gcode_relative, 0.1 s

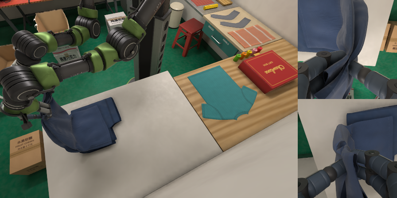R 644 -138 291, 8 11 -99, -80 60 0, 1, tips 0 -6 142, 12 11 145, -12 12 146. L 736 -31 322, -8 -11 -99, 80 -60 0, 0, tips 0 6 141, 12 -10 145, -12 -9 145. Base. Camera 733 429 865, -46 -20 -87, -48 87 5

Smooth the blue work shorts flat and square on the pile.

T1 G91 G1 X-4.1 Y2.4 Z-5.7 A0.0 B0.0 C0.0 S0.0
T2 G91 G1 X-4.0 Y2.9 Z-6.5
